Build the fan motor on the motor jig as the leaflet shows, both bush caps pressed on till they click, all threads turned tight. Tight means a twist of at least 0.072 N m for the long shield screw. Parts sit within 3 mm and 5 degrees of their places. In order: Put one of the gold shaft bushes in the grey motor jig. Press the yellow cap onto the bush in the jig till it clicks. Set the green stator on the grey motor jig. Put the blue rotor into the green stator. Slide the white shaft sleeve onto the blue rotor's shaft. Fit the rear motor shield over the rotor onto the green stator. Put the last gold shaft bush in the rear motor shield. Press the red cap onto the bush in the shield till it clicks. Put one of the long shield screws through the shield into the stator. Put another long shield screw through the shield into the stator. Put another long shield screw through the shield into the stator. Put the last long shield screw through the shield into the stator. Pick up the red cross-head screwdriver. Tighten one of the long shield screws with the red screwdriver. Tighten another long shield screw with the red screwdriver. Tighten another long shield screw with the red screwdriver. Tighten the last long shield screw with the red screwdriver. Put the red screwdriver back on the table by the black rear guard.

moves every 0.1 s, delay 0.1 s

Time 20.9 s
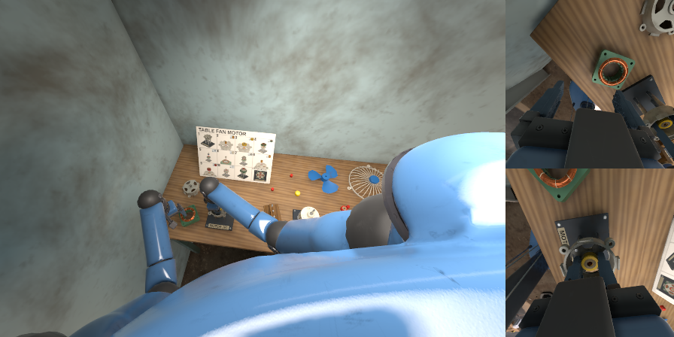C558 R459716329500600500509500600031e522649281 L409712313500600500583500556094e439653240

hold
hold
R499501502500500500500
hold
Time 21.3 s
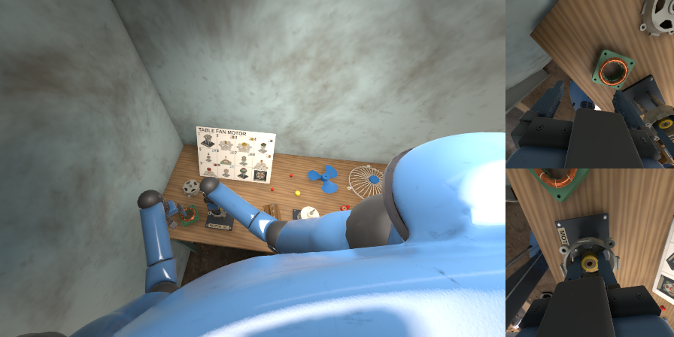C558 R458716329499600500509500600031e522649281 L409712314500600500583500556094e439653240

hold
hold
R500500500500500500500
hold
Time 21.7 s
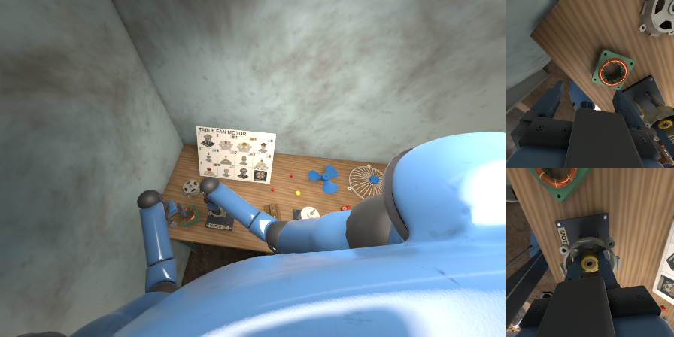C558 R459716329499600500509500600031e522649281 L409712313500600500583500556094e439653240

hold
hold
hold
hold
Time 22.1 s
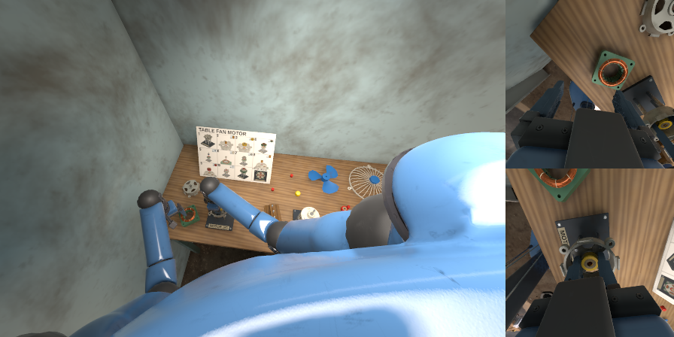C558 R459716328499600500509500600031e523649280 L409712313500600500583500556094e439653239

hold
hold
R500500500500500500510
R500500500500500500509
hold
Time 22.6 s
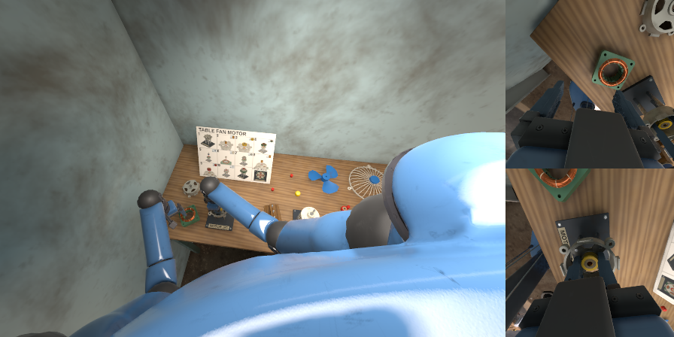C558 R459716328499600499509501600031e522649280 L409712313500600500583500556094e439653239

hold
hold
hold
hold
R500497500 L504504505500502500500
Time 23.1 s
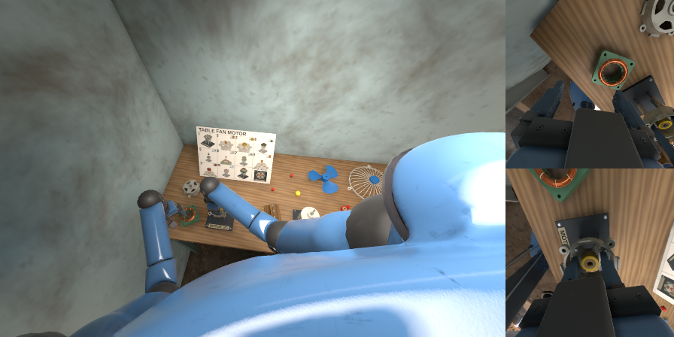C558 R459716328500600499509501600040e522649280 L409712313500600500583500556094e439653239

R501493500 L508509511500504500500
R505483502500501499500 L513515520500506500500
R511474505500503499500 L516519526500507500500
R525477510500507500500 L514516522500506500500
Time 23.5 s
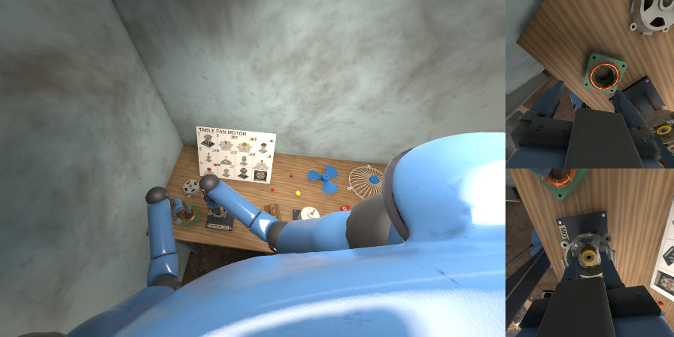C558 R460710329500600500510500599040e523649280 L413717320500600500586500550094e439652243

R540486515500512500496 L509509514500504500500
R550495519500515500500 L506504507500503500500
R556501521500517500500 L503502503
R559504521500518499500 L501501501
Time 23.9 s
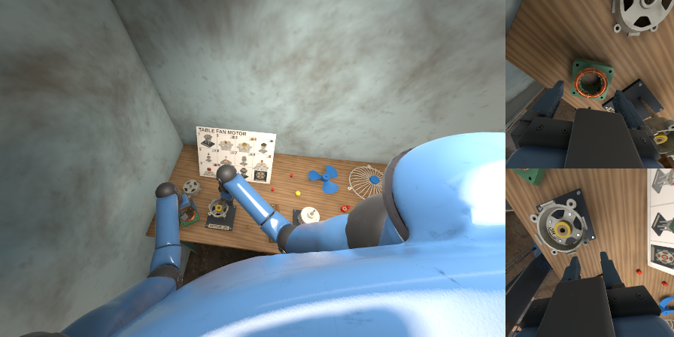C558 R479705336499600499529501596040e531651278 L417722325500600499589500545094e438650249

R560505521500518499500
R560505519500518499500 L500500500
R560506517501518499500
R561506516501518499500
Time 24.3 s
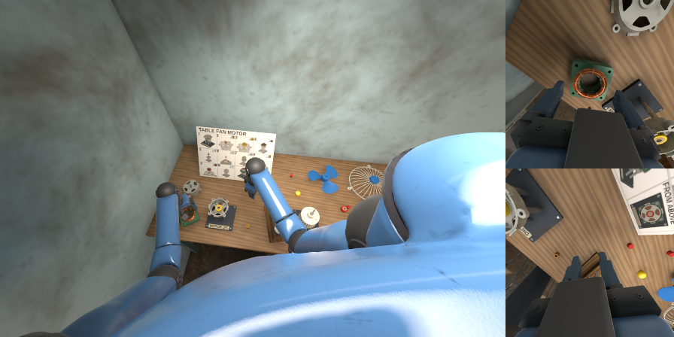C558 R502707344499600499551501586036e540653274 L417722326500600499589500545094e438650250

R562505515500518499500 L501500500
R561505514500518499500
R561506512500518499500 L500500500
R562506509501518499500
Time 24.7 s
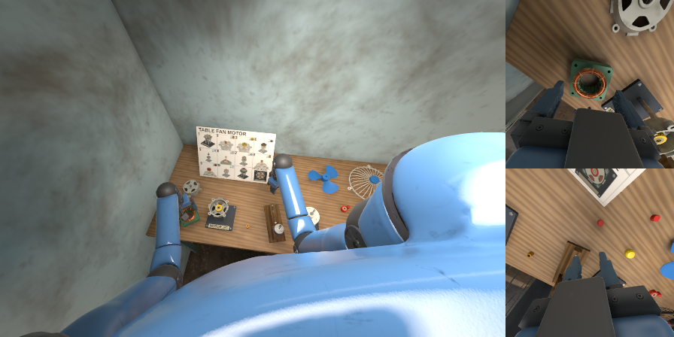C558 R532710351499600499575501566036e544653272 L417722326500600499589500545094e438650250

R563505507501518499500
R563505505500518499500
R564505505500519499500
R563505503500518498500
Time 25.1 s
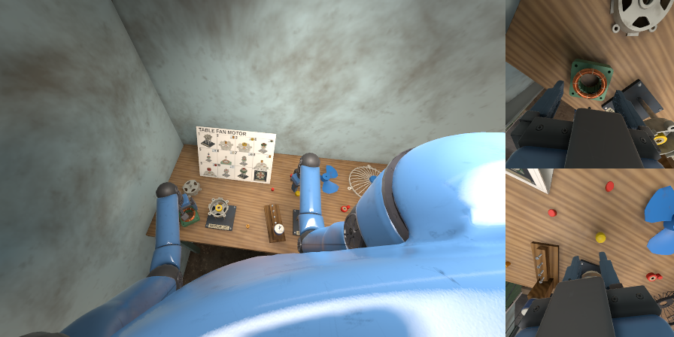C558 R560712354499600500591501542036e548653274 L417722326500600499589500545094e438650250

R563505501500518498500
R564505499500518499500
R563504498500518499500
R561504498500517499500
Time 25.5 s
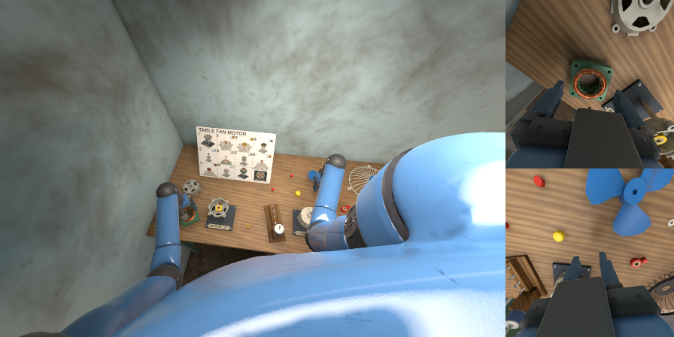C558 R588714353500600499599500516036e554652280 L417722326500600499589500545094e438650250

R557504498500516499500
R544503498500512499500
R529502499501508499500
R514501499
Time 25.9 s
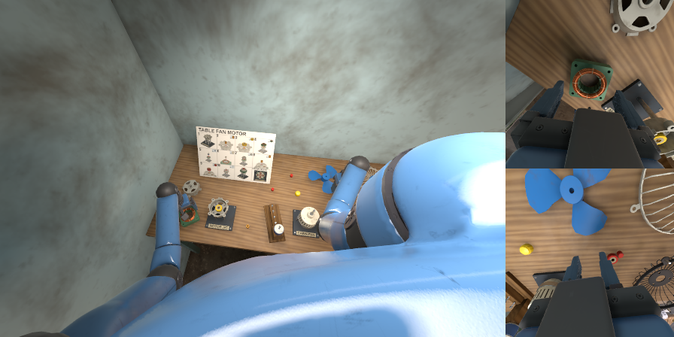C558 R610716352500600499600500495036e563649287 L417722326500600499589500545094e438650250

R504500500500501500500
R500499500
hold
hold
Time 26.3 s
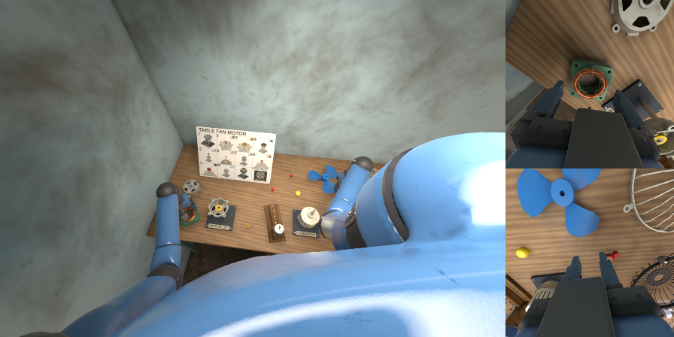C558 R612716352500600500600500492036e565648288 L417722326500600499589500545094e438650250

L500503499
L500508499501501500500
L501513499
L500517499
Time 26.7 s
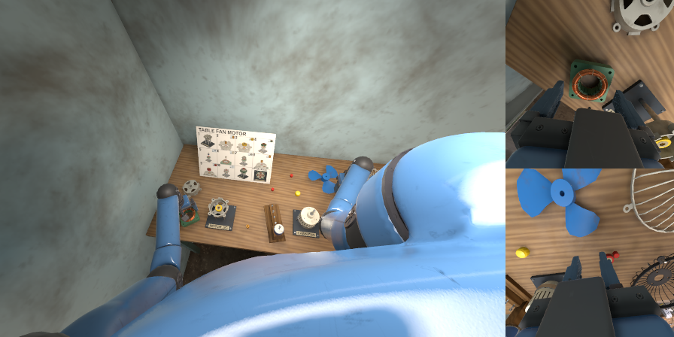C558 R612716352500600500600500492036e565648288 L417724325500600500590500544094e438650250

L500518500
L500518500
L500514500
L500509500
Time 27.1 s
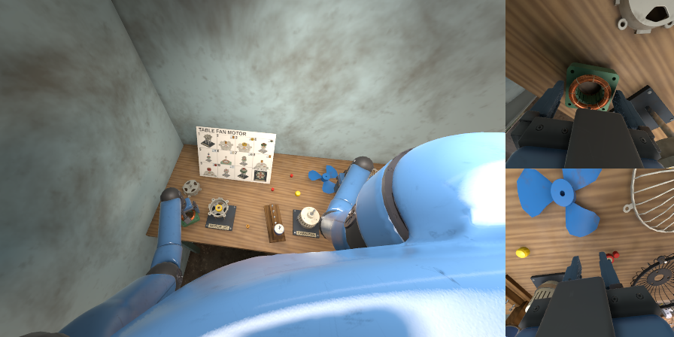C558 R612716352500600500600500492036e565648288 L417733325500600500590500544094e438650251

L500504500
hold
hold
L500500500500500500460
L500500500500500500460
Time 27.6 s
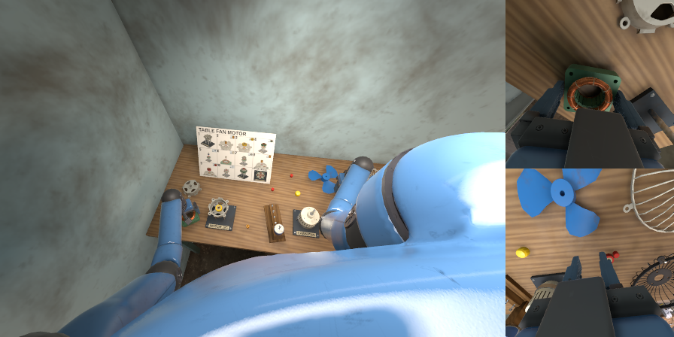C558 R612716352500600500600500492036e565648288 L417734325500600500590500544094e437649252

L500499500500500500460
L500499500500500500460
L500500499500500500490
L500500499500500500490
L500500499500500500490
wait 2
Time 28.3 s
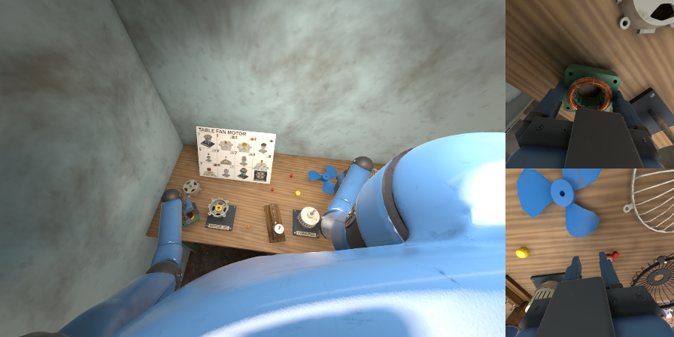C558 R612716352500600500600500492036e565648288 L417734325500600500590500544088e437649252

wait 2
L501492500
L503483500500501500500
L508468503501503500500
L514453503500505500500
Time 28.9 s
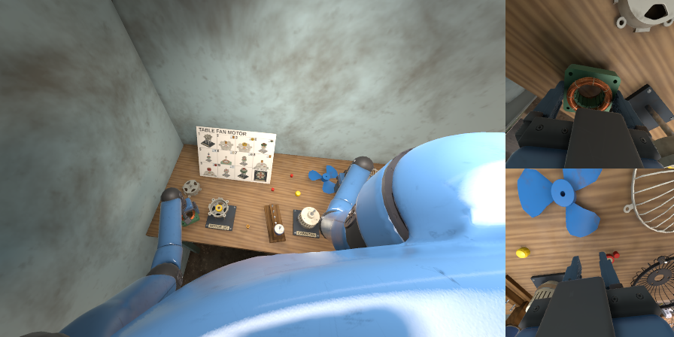C558 R612716352500600500600500492036e566648288 L419730325500600500590500543088e438650250

L519446504500508500500
L524446506500510500500
L531452506500512500500
L537460507500514500500
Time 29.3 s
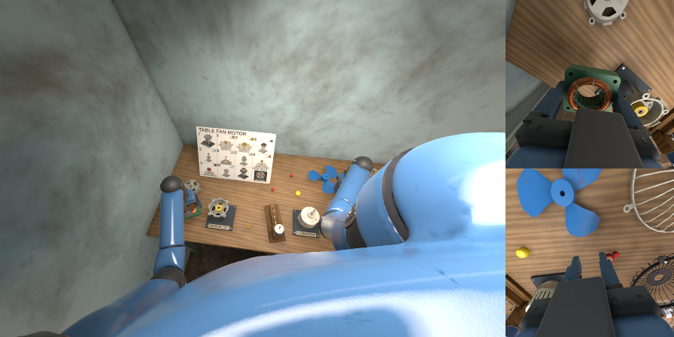C558 R612716352500600500600500492036e565648288 L426711327500600500594500533088e441651248

L544473509500517500500
L551484510500520500500
L550494510500520500500
L544499508500518500500
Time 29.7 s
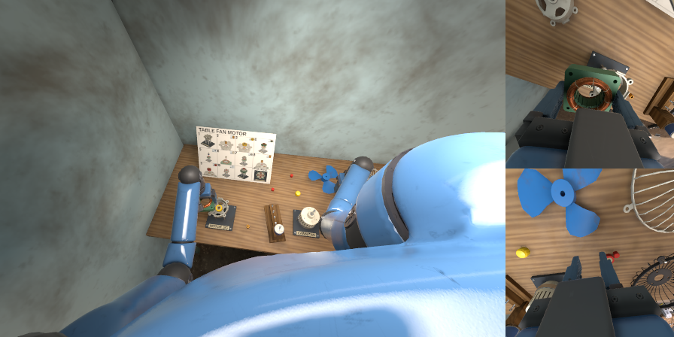C558 R612716352500600500600500492036e565648288 L448699331500600500600500504088e445650251

L529501505500512500500
L514501503501506499500
L505500501
L502498500500501500500
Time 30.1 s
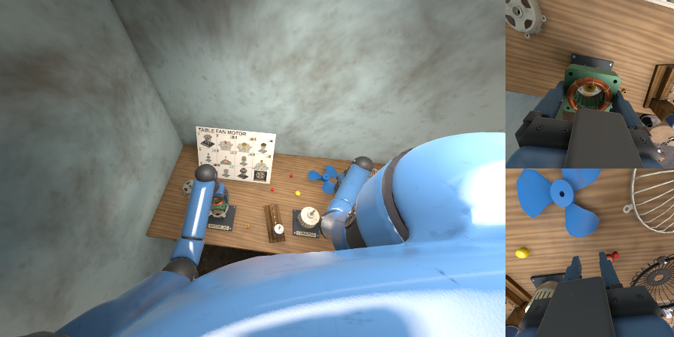C558 R612716352500600500600500492036e565648288 L459701333500600500599500488088e448649254

hold
L501497500
hold
hold
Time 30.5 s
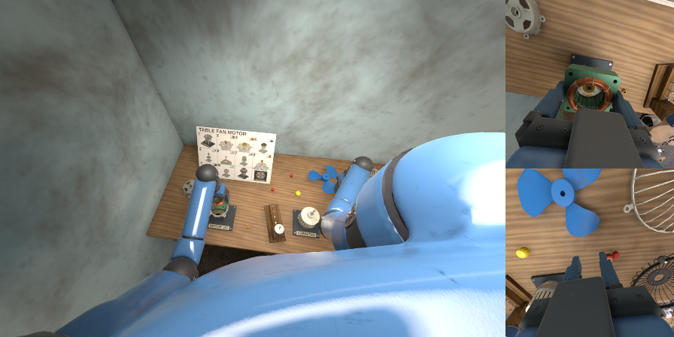C558 R612716352500600500600500492036e565648288 L459701333500600500599500488088e449649254

L500497499
hold
hold
hold
hold
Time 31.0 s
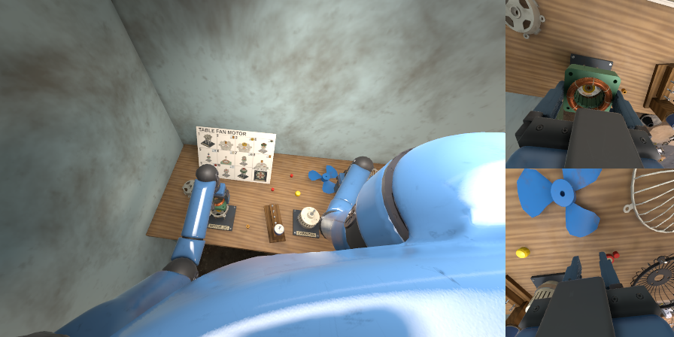C558 R612716352500600500600500492036e565648288 L459701333500600500599500488088e449649254

hold
hold
L501496499
hold
L500497499
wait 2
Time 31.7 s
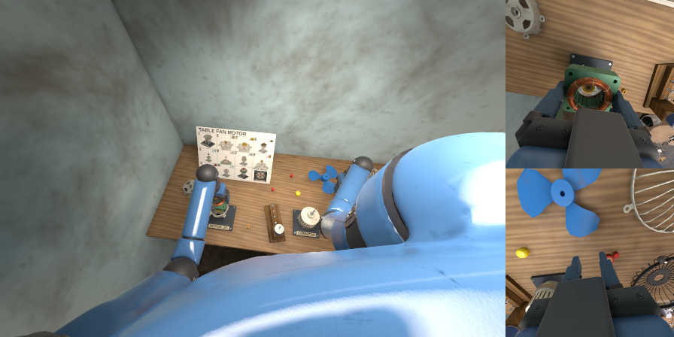C558 R612716352500600500600500492036e565648288 L459701333500600500599500488088e449649254

L500497498
L500498496
L500500495
L500500495
L500499495
